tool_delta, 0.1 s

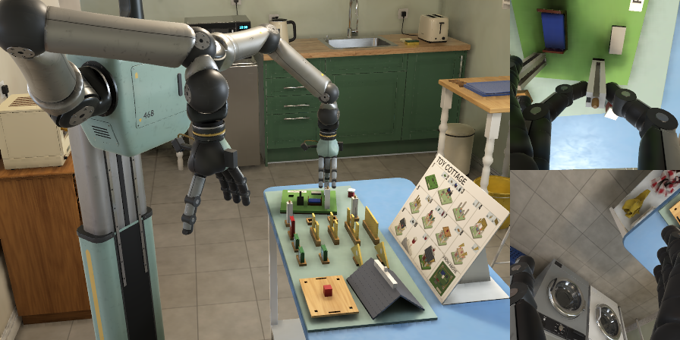R -93 480 948, 0 100 0, 57 0 82, 126, tips 0 -75 145, 23 74 147, 0 74 147, -23 74 147. L 240 814 1856, 0 100 -4, 10 4 99, 12, tips 0 17 144, 23 -78 145, 0 -12 146, -23 -79 145. Base. Camera 1722, -1 39 92, 100 3 0

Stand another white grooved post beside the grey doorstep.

R500500500 L500500502500500500488t500488495i500500500m500518492r500500500 B500500500
